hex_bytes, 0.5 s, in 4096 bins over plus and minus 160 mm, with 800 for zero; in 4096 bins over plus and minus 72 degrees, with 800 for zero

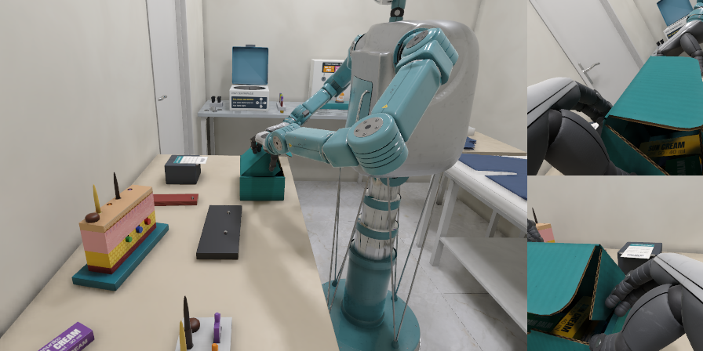R 46 388 1219, -6 67 -74, -99 -14 -4, 34, tips 15 22 125, 21 71 125, 4 71 125. L 12 355 1029, -8 86 50, 53 46 -71, 70, tips 15 -4 125, 21 -90 125, 5 -89 125. Base. Camera 1293, 1 37 93, 100 -3 0

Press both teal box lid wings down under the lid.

82C7D47907F38067E0A668008008008008008008008008008038027F47F27F880F4A7800800800806812808800800800800800800
